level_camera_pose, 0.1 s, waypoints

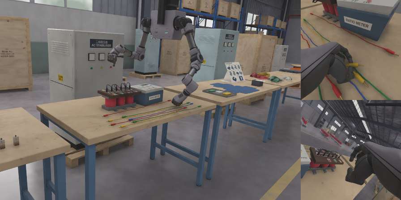R -310 268 2132, 4 80 -60, -3 -60 -80, 10, tips 16 29 109, 22 64 109, 5 44 74, -11 40 66, -27 37 59. L 259 537 1922, 4 86 51, 95 -20 26, 0, tips 13 -36 108, 22 -55 109, 5 -44 64, -12 -42 57, -27 -39 53. Base. Camera 552, 2 26 97, 100 -7 0
R423567783504580440497440420010t500500500i500500500m500500500r500500500l500500500 L565634731504586551595480526000t500500500i500500500m500500500r500500500l500500500 B500500500

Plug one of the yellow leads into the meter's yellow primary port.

R422567783504580441497441420009t500501500i500499500l500500501 L564626730504586550594480527001t504487494i499512493m500499498l500499498 B501500500
